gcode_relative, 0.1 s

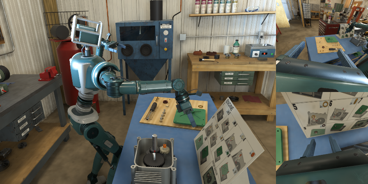R 241 -758 149, 16 -42 -89, -64 -73 23, 45. L 365 146 391, 41 -88 -24, -91 -39 -12, 110. Base. Camera -479 -1349 682, 52 77 -37, 82 -57 -4

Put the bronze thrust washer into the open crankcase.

M100 (base) 5.4 3.5 3.0
